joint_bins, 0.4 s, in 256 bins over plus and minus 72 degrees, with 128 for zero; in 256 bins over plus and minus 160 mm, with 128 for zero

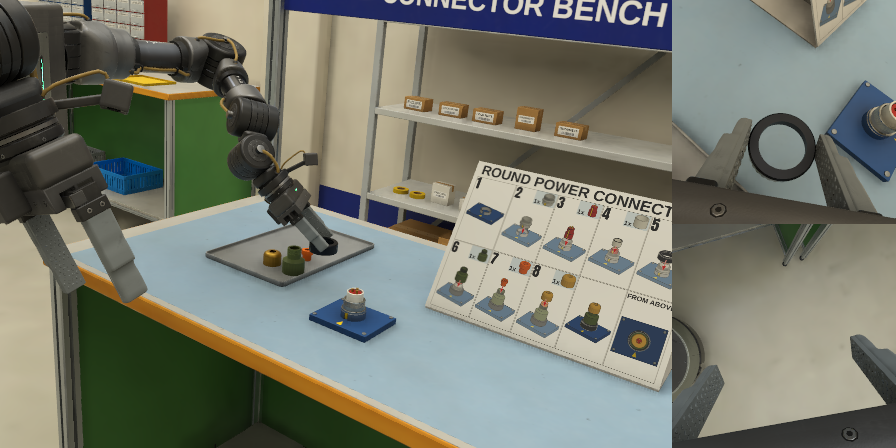R joints 1 117 15 143 -63 7 -73, 384 -425 305, 42 2 -91, 66 -69 30, 110. L joints 87 54 -111 121 -36 -50 -50, 570 294 100, 71 -8 -70, -11 -99 0, 55. Torso joints 849. Base. Camera 575 -962 551, 1 95 -32, 100 1 8

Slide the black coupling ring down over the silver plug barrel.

128 128 128 128 128 128 128 255 127 105 132 111 131 140 118 107 129 128 128 128
